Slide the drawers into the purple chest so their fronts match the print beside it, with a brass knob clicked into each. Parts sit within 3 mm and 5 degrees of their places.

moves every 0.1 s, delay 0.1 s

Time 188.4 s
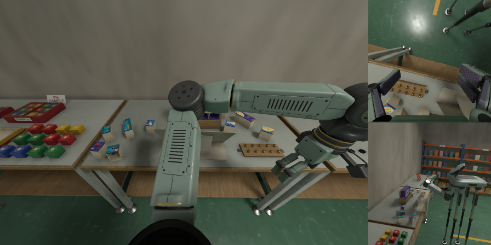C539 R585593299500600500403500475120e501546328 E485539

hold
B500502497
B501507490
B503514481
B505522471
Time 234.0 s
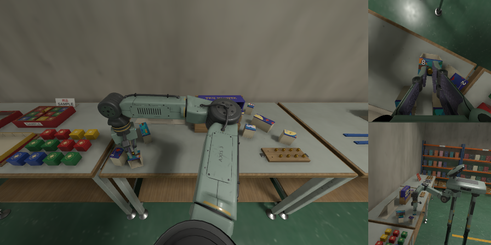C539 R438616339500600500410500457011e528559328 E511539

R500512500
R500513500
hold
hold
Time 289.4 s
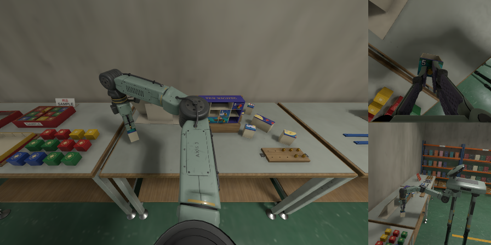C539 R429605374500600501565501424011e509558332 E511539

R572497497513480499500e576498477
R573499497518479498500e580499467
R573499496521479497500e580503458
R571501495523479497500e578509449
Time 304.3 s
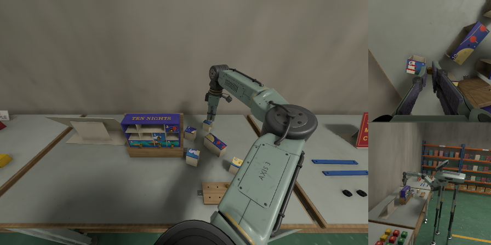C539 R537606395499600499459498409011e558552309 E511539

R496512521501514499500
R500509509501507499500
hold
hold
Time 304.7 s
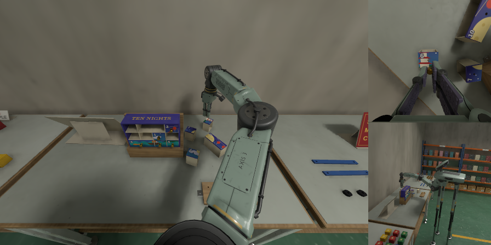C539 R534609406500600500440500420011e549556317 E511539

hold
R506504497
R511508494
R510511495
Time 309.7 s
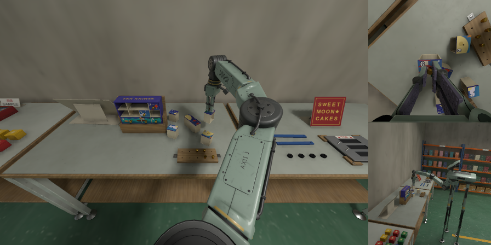C539 R538598404500600500439500420011e548552316 E511539

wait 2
R497496499500499500500
R492491497500497500500
R484482494501492500500
R478475491502486500500
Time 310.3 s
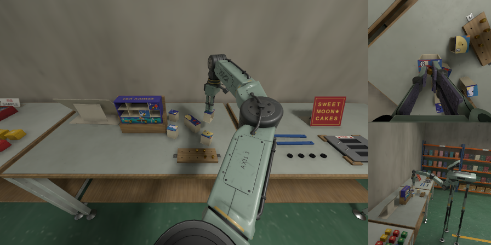C539 R536596404500600500441500419011e548551316 E511539

R472471487505482499500
R467472484509479498500
R464479481514480496500e524490476
R462484480518481494500e529504477
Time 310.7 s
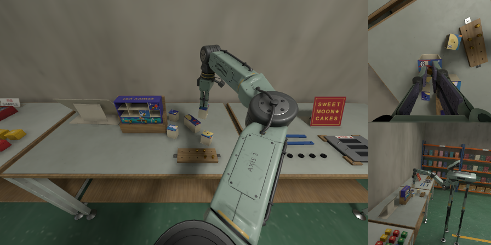C539 R525586399502600508461508408011e551545310 E511539

R460489478521482491500e529515482
R460494477522482489500e523513485
R460500476522482486500e515512491
R460504476521481483500e507506495
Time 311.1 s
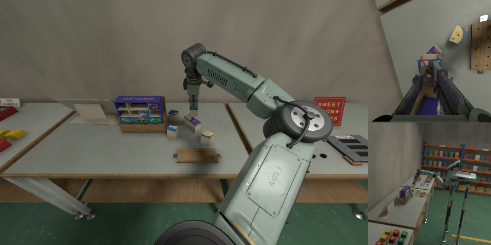C539 R509581391508593537489538408011e562548302 E511539

R460508477519481480500e501506502
R462510476519480477500e495503507
R463513477518480475500e490499510
R462516477518479474500e484501516
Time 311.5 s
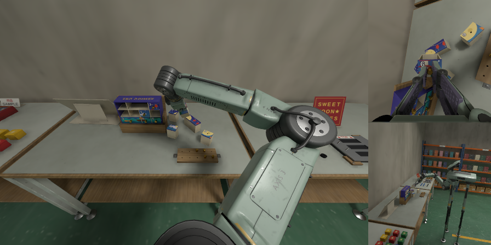C539 R494583381518574565526560424011e563550302 E511539

R463517478517480473500e478497519
R463518479518480472500e471492521
R462519480519480470500e465496526
R462521481519481470500e457496528
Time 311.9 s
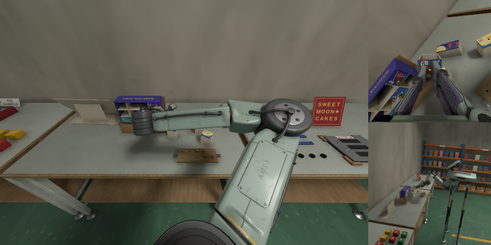C539 R478590372520546586568557454011e555548309 E511539

R462521484519482470500e451503530
R464519488519484470500e449506529
R468517495516487473500e454510524
R475513503513491477500e467511517
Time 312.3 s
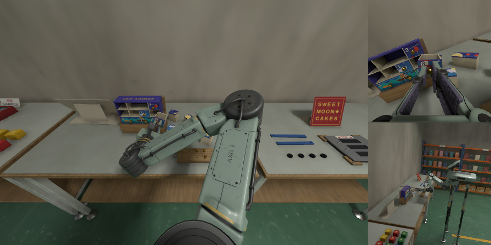C539 R463599365509514599595529487011e536549322 E511539

R485507507508495483500e485512510
R494503508504498489500e497508504
Re503503501
R500500502
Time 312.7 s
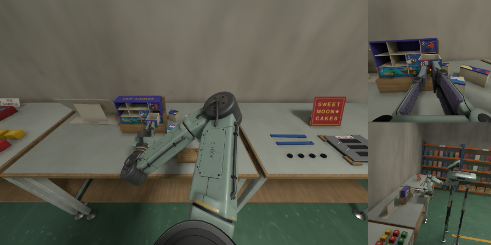C539 R456602367502500600600505498011e527553327 E511539

hold
R500500501500500500500
hold
R500501506500499500500e505503499
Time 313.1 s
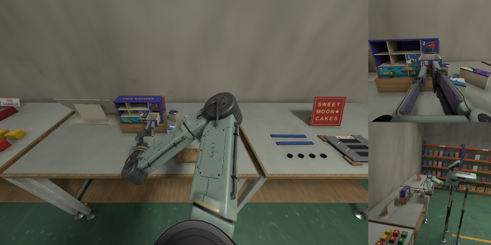C539 R455603368502500600600503498011e528553327 E511539

R499502511e509507500
R499502514499499500500e511509499
R499501513e509508499
R500500511500499500500e507505499
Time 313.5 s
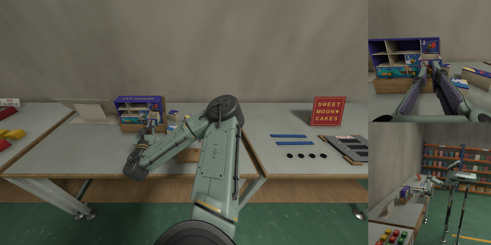C539 R455603372501500600600503499011e530556326 E511539

R500500509
R500500505
hold
hold
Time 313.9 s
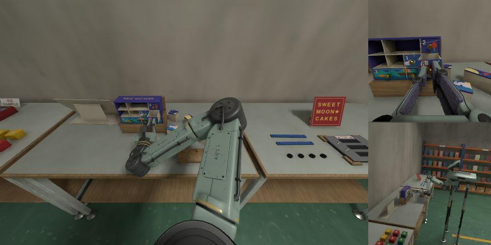C539 R455603375500500600600503500011e532557326 E511539

R500500500
R500500502
R500500509
R500500517
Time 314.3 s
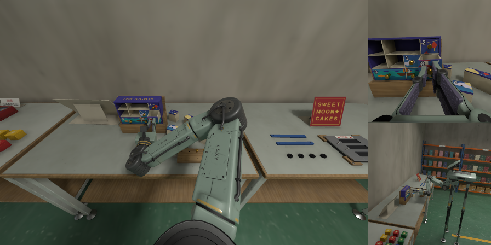C539 R455603376500500600600503500011e532557326 E511539

R500500524
R500500526
R500500525
R500500523
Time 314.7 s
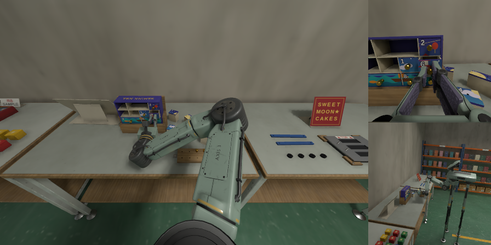C539 R455603386500500600600503500011e533557326 E511539

R500500518
R500500512
R500499506
hold
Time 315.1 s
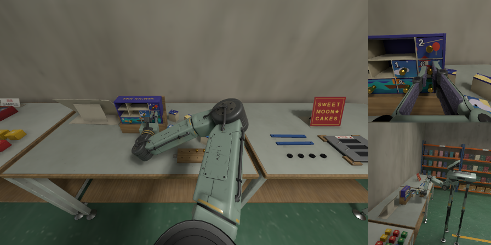C539 R455603392500500600600503500011e533558326 E511539

hold
R500500501500500500515
R500500500
R500500499
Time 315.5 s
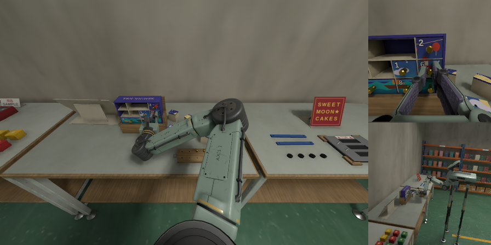C539 R455603392500501600600503500015e533558326 E511539

hold
hold
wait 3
R500500490e498495499
R501500481e499496499
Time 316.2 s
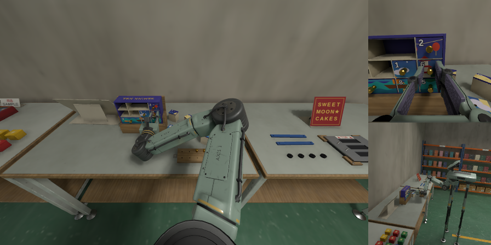C539 R455603392500501600600503500026e534558326 E511539

R507500474497501501500e507496496
R516500473492502503500e517495491
R530504475485503506500e534495481
R541507477479505508500e554506472
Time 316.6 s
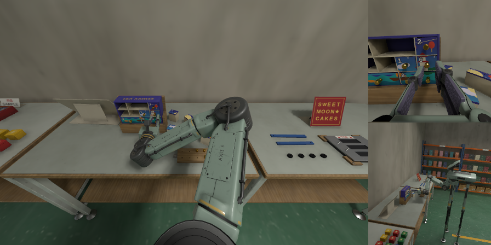C539 R458603382501506600600505499026e537555324 E511539

R547511479474506509500e562510463
R548513481471506510500
R548515481470507510500
R547515481470507509500
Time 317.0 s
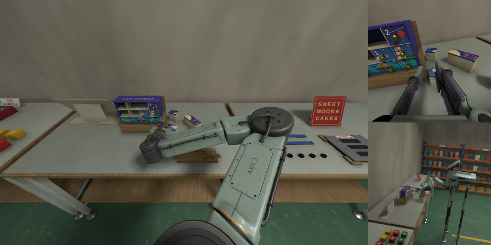C539 R476607373506539592598515487026e559557310 E511539

R548516481469507509500
R547515482470507509500
R549515481469507508500
R547514482470506507500
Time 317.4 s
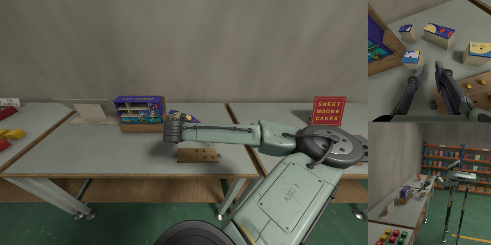C539 R498614364506578563593519468026e577557286 E511539

R548513482469506506500
R548513483469505505500
R543512486471505504500e503502495
R534513489474505502500
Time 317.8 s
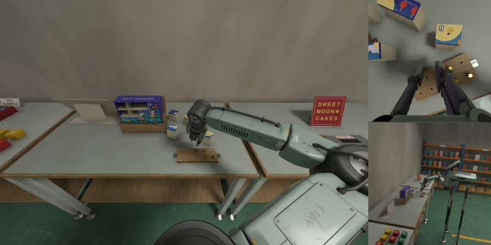C539 R515618358502595530589512456026e581560279 E511539

R521513493481503500500
R510512497488501499500
R503508499494501499500
hold
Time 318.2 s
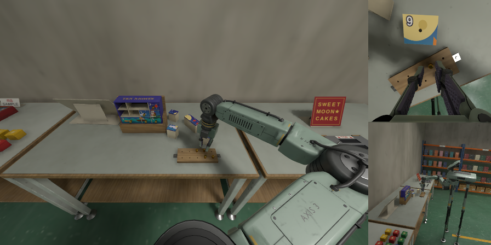C539 R525624355500600501587501450026e580562283 E511539

hold
R500500500500500500500
R500501500
R501506500
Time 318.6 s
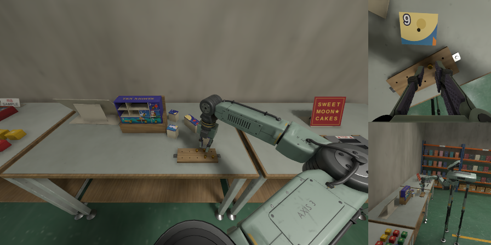C539 R525624355500600500587500450026e580562283 E511539

R501512499
R501515499
R500514500
R500509500e500500500
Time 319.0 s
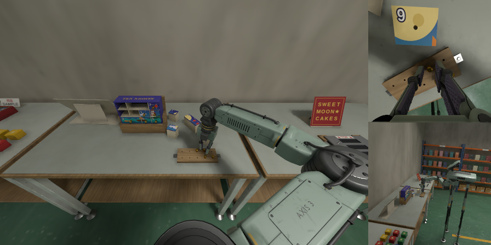C539 R525630354500600500586500450026e581565283 E511539

R500505500e499499501
hold
hold
hold
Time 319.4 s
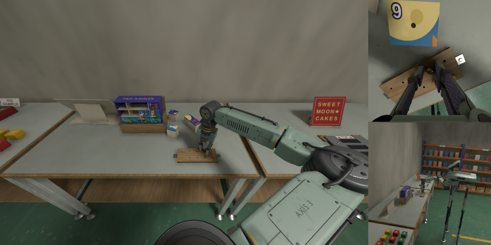C539 R525631354500600500586500450026e581564283 E511539

R500500500500500500474
hold
hold
hold
hold
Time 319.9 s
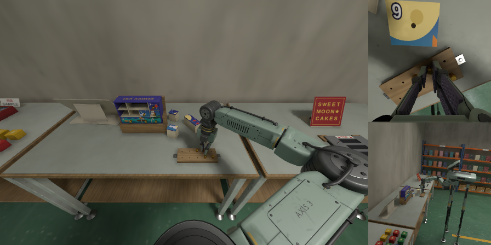C539 R525631354500600500586500450012e581564283 E511539

hold
hold
hold
hold
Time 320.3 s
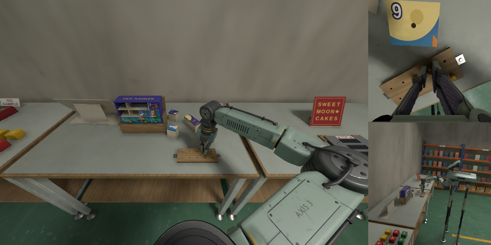C539 R525631354500600500586500450011e581564283 E511539

hold
R500493500
R500484501
R498470507500502500500
R495460516500505500500e489479511
R490456532500508500500e479476525
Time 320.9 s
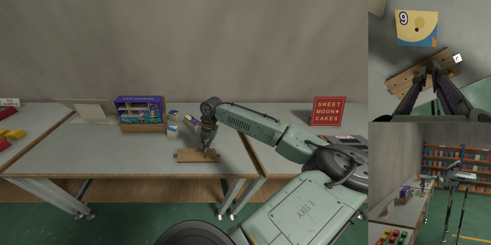C539 R525625355500600500586500449011e580562284 E511539

R485458546500510500500e471480537
R481467558500511500500e462485547
R480478563500511499500e457492549
R479489566501511499500e452500550
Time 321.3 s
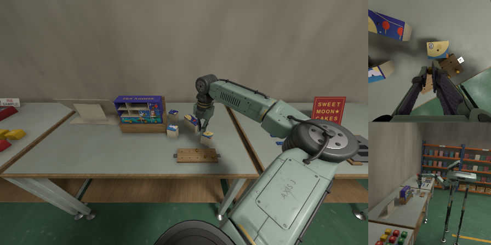C539 R520608373500600499579500438011e569554297 E511539

R479497567501511500500e448506548
R482504561501511500500e448509542
R486509552502511499500
R492513533502509499500
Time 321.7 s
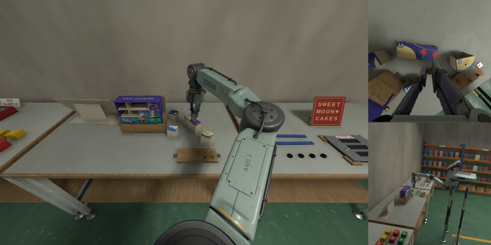C539 R511605399499600498568499427011e547556318 E511539

R497514517502507499500
R500511506
hold
hold
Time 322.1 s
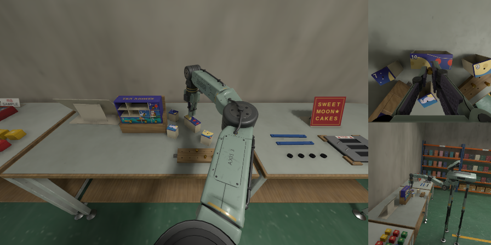C539 R509610408500600500560500420011e539559324 E511539

hold
R505503500
R509507501
R508509501
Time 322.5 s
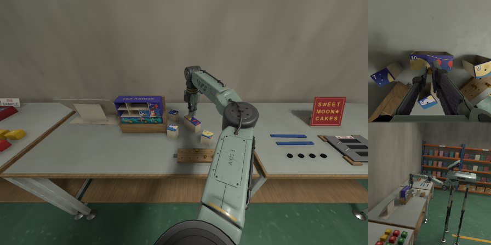C539 R510611408500600500560500420011e540559324 E511539

R503509500
R500509500
R500509500
R500506500
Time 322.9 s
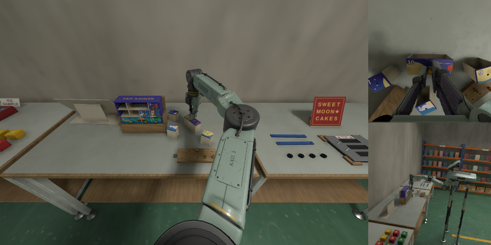C539 R512615409500600500560500420011e541562323 E511539

hold
hold
R500504500
R500507500
R500509500e501502500
